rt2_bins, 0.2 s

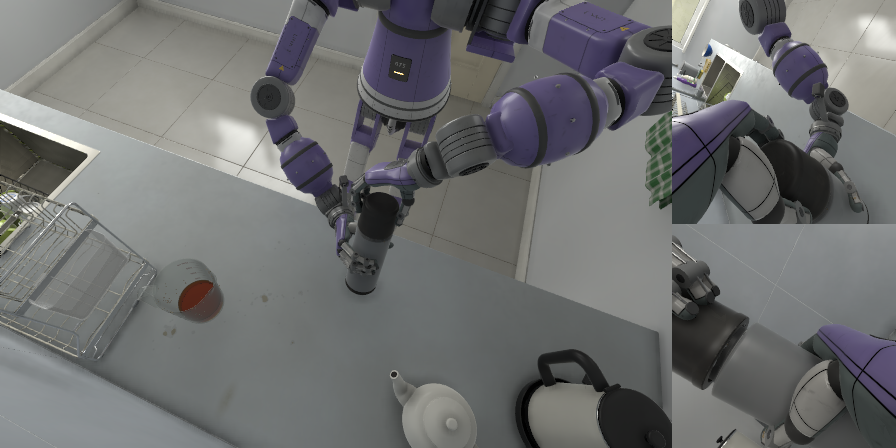R 499 117 165, 17 97 18, 94 -21 26, 50, tips 14 13 126, 20 80 124, 3 75 126, -13 79 122. L 461 92 270, 32 4 -95, 25 96 12, 65, tips 17 -7 124, 22 -86 125, 5 -87 125, -12 -81 121. Camera 814 129 835, -45 -16 -88, -38 92 2

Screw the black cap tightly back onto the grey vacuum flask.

0 127 129 128 123 128 143 163 128 128 128 128 128 128 128 128 128 128 128 128 129 129 128 148 135 54 124 128 128 128 128 128 128 128 128 128 128 128 128
